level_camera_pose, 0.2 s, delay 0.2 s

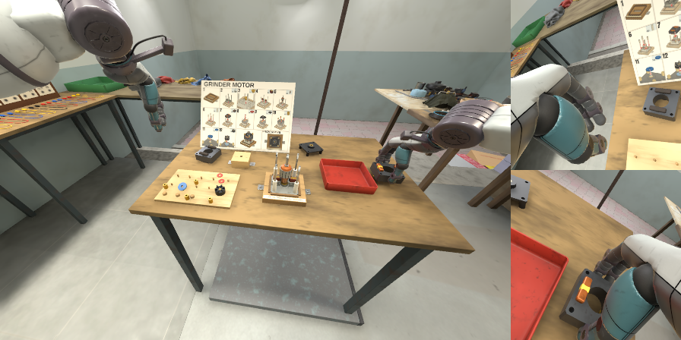R 476 378 483, -1 100 0, 22 0 97, 74, tips 21 11 153, 33 106 155, 9 106 154. L -289 198 482, 0 100 -1, 42 -1 -91, 14, tips 21 -41 153, 34 -75 154, 9 -76 155. Base. Head 4 38. Camera 418, 0 61 79, 100 0 0
R619595371499600500522500597074t500500500i500500500m500500500 L428550370500600499542499409014t500500500i500500500m500500500 B500500500 E500500

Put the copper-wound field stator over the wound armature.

R605577369499600500497500600059t501522498i499490500m500488498 L428549370500600499542500409015t500499500
